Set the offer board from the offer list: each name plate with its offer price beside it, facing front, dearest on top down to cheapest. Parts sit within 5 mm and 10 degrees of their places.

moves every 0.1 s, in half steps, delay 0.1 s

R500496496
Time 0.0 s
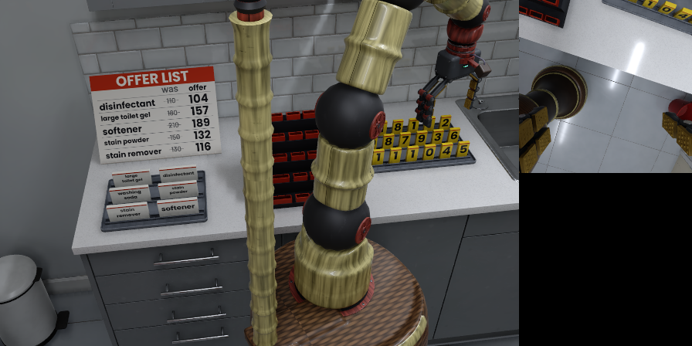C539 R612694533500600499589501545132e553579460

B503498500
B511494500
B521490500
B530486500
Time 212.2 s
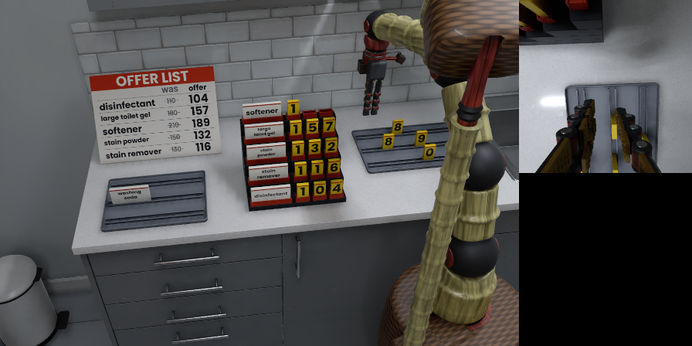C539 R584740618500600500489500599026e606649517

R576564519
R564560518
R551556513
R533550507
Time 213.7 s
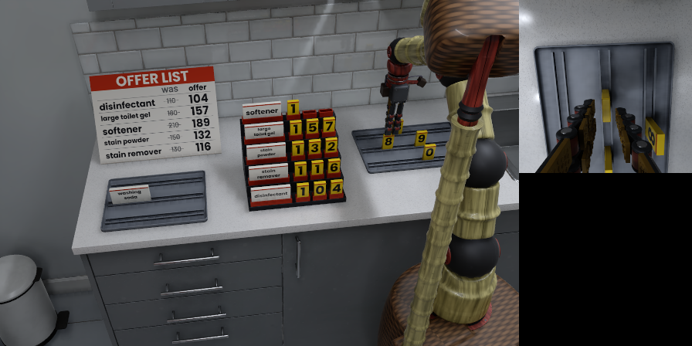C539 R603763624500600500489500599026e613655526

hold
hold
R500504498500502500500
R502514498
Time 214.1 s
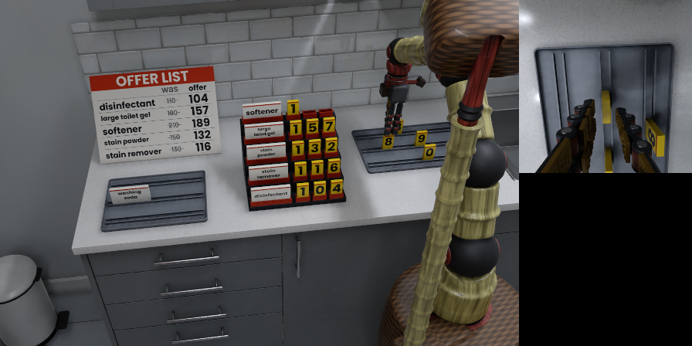C539 R603763624500600500489500599026e612655526

R502530500
R502538500
R500538498
R500528498
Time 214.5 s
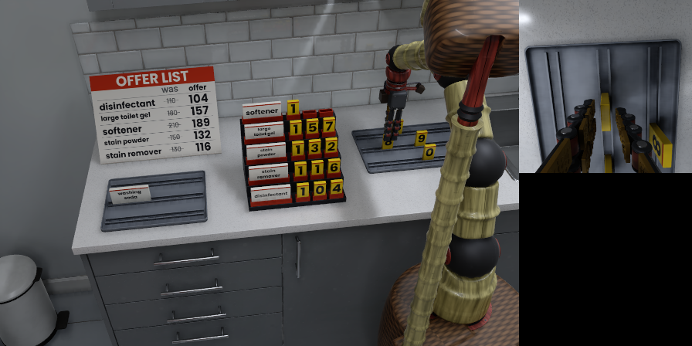C539 R603770624500600500489500599026e612657528

R500518496
R500510496
hold
R500498498
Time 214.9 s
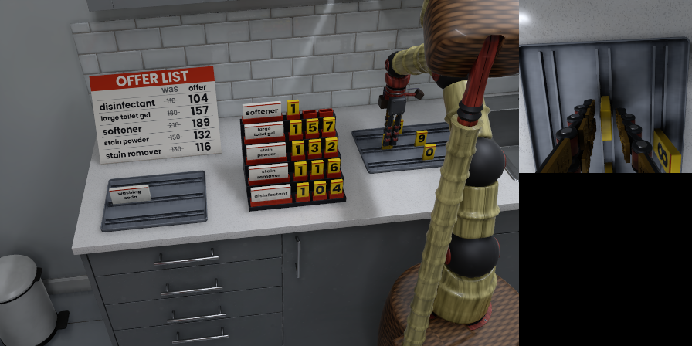C539 R603775624500600500489500599026e612659530

R500498498500500500474
hold
hold
hold
hold
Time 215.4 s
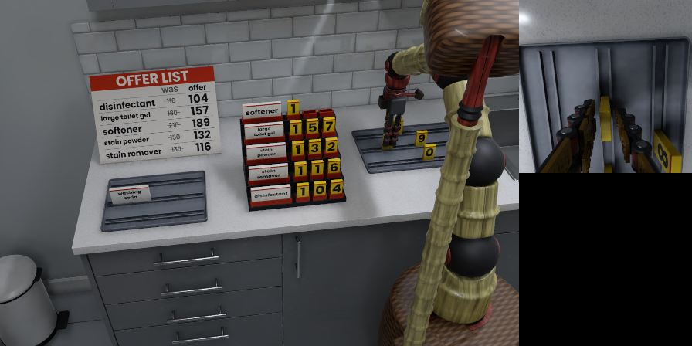C539 R603775624500600500489500599024e612659530

hold
hold
hold
R500494498
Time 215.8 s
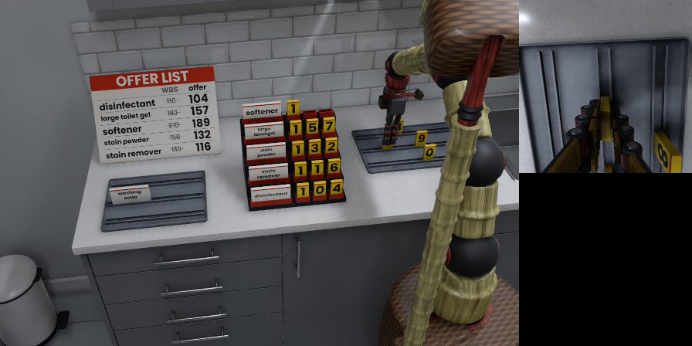C539 R603775624500600500489500599012e612659530

R500486498
R500474496
R498452496
R491432495
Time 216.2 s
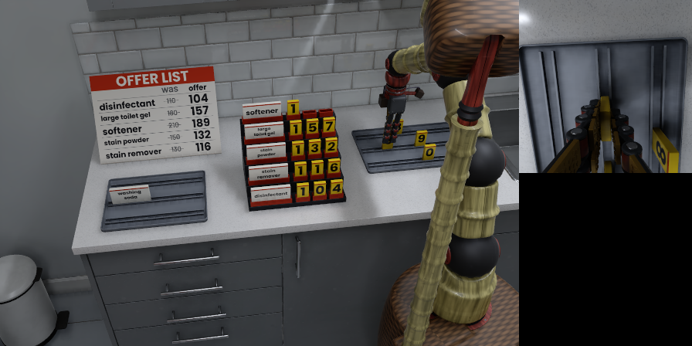C539 R603773624500600500489500599011e612658529

R473416490
R454410484
R440408481500500500500
R432410480
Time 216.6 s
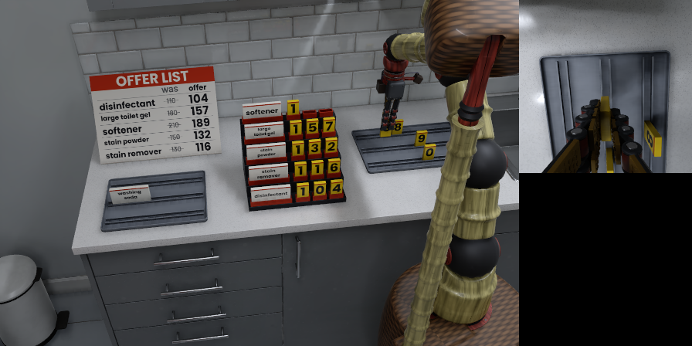C539 R598757623500600500489500599011e611653523

R428416481
R426420479
R424420479
R422420479
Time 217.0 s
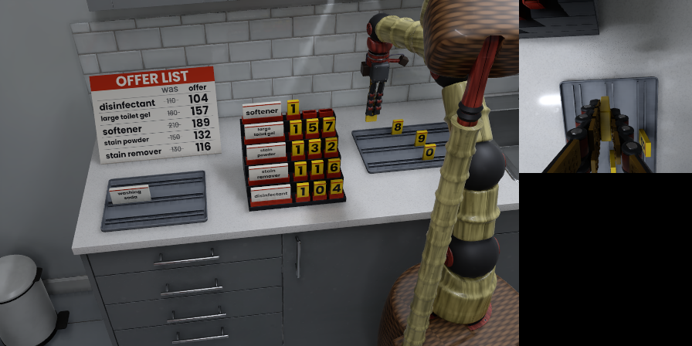C539 R583739619501600500490500599011e606650518

R422422479
R422424479
R420428477500498500500
R415434476
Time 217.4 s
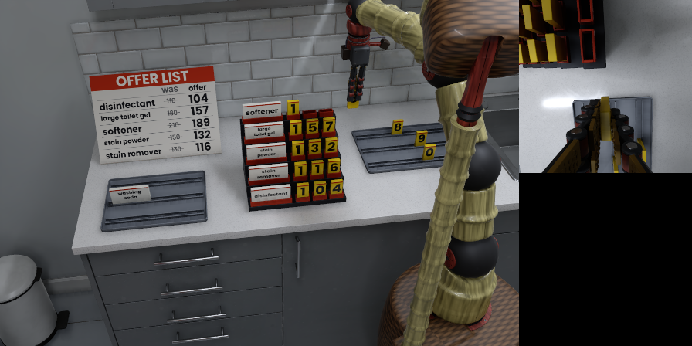C539 R566723615501600500490500599011e601648515

R409450474
R407464474
R415484476
R428500481
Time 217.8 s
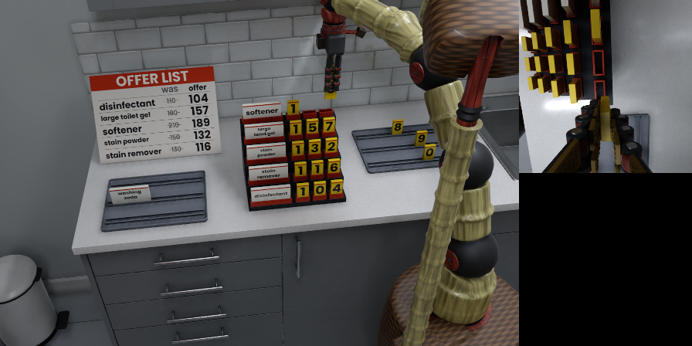C539 R547712610502600501489499599011e593649516

R446516485
R465522489
R483520494
R496512496
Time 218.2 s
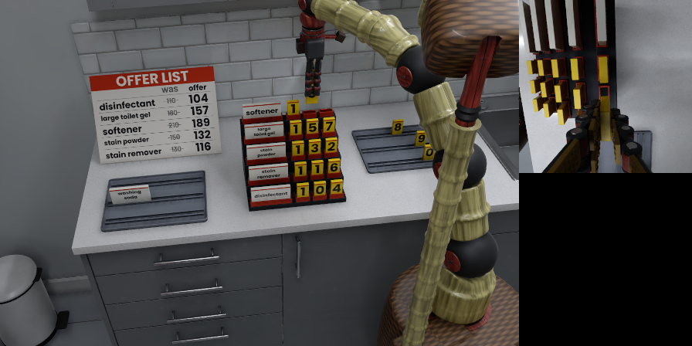C539 R534715607502600501489499599011e588651516

R502504498500500502500
hold
hold
hold
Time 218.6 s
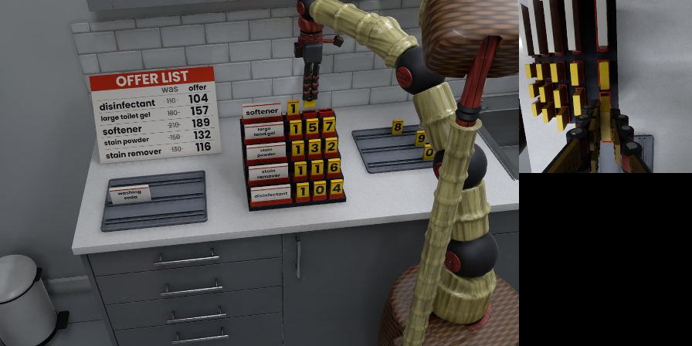C539 R533717607501600501489499599011e588651516

hold
R506498499
hold
R506496499
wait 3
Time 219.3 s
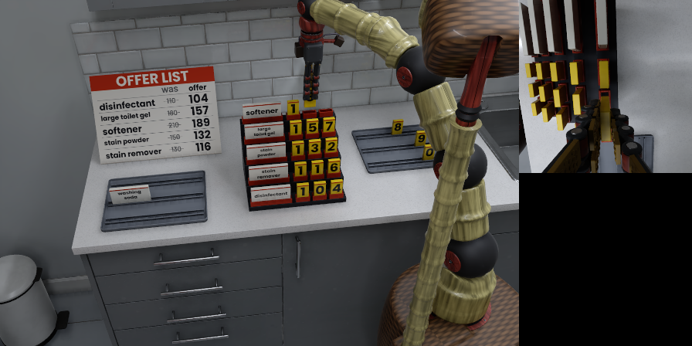C539 R533717607501600501489499599011e588651516

R504508498
R504518498
R504522498
R502520500
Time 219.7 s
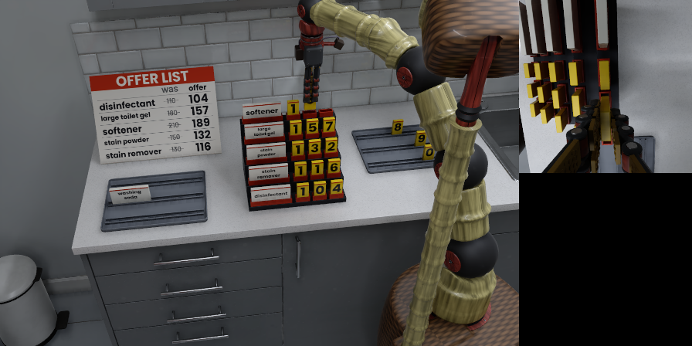C539 R533720607501600501489499599011e588651516

R504520500
R504520498
R504518498
R504514498
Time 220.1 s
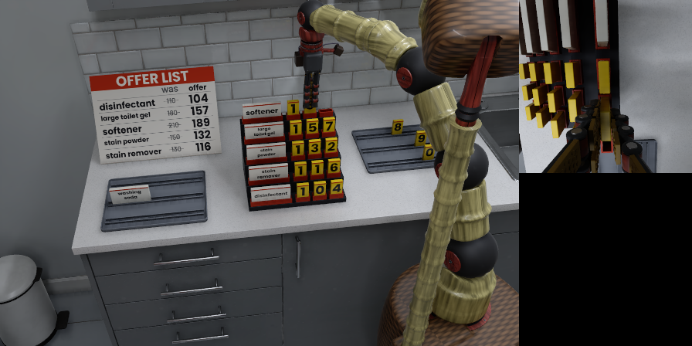C539 R533725607501600500489500599011e588652516

R502506500
hold
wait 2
R504498498500500500515
hold
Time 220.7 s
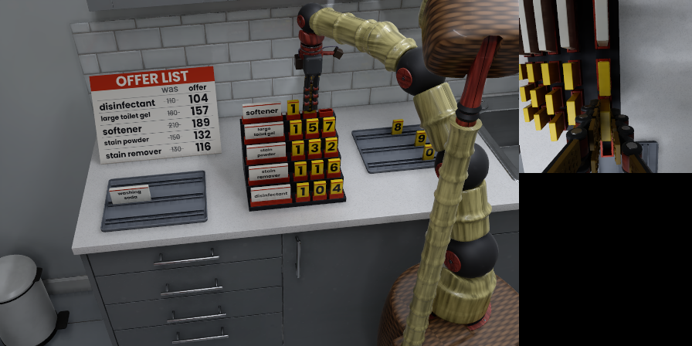C539 R533727607501600501489499599011e588652516

hold
hold
hold
hold
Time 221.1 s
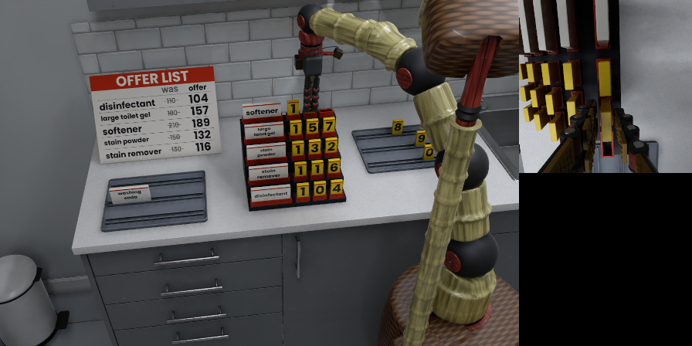C539 R533727607501600501489500599026e588652516

R504492500
R504482500
R504464500
R506442499
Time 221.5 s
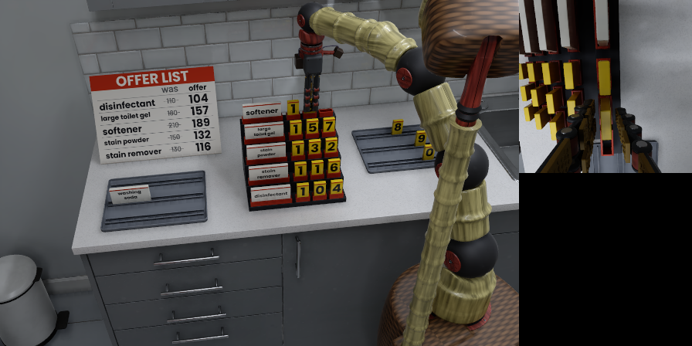C539 R533726607501600500489500599026e588652516

R522434502
R549442508
R576470513
R594506517
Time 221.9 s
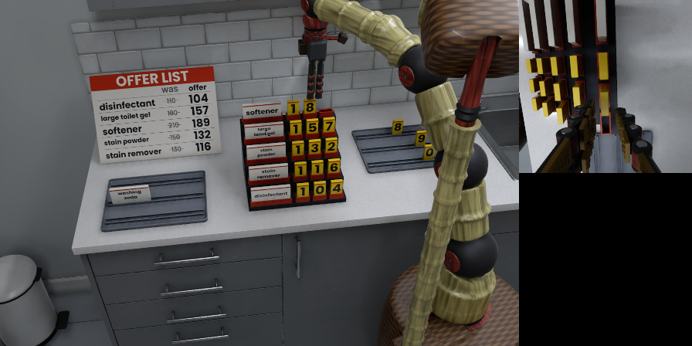C539 R538714608501600501489499599026e590650516

R598538519
R594556519
R588566518
R584570516
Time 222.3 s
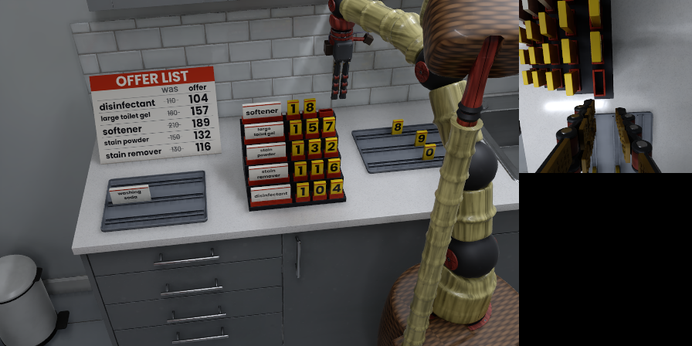C539 R557721612500600500489500599026e598648514

R586564516
R592558516
R598546517
R604536518
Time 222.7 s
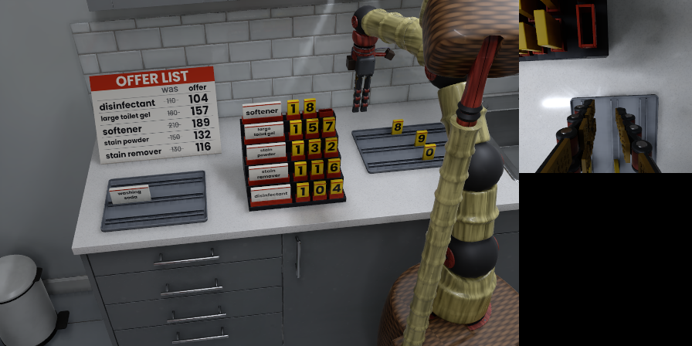C539 R575735616500600500489500599026e604649515

R606528520
R606524520
R606522520
R606524520
